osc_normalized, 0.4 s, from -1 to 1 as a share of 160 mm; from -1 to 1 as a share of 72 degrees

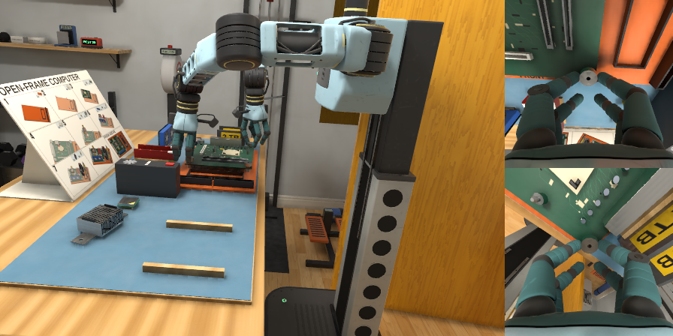R 300 -153 57, -7 -5 -100, 66 -75 -1, 20, tips 19 -17 131, 19 19 131, -19 15 130, -19 -15 130. L 509 56 56, 9 1 -100, -5 100 0, 22, tips 18 19 131, 19 -20 131, -19 -16 131, -19 16 131. Base. Camera 289 1030 396, 1 -94 -35, -100 -4 6

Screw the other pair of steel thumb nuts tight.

[-0.012, 0.092, -0.001, -0.001, 0.002, -0.696, 0.93, -0.001, 0.030, -0.008, 0.000, -0.042, -0.016, 0.000, -0.041, -0.013, 0.000, 0.032, -0.017, -0.052, -0.083, 0.001, 0.000, 0.003, -0.698, 0.93, 0.000, -0.049, -0.016, 0.000, 0.064, -0.025, 0.000, 0.062, -0.023, 0.000, -0.062, -0.023, 0.000, 0.000, 0.000]
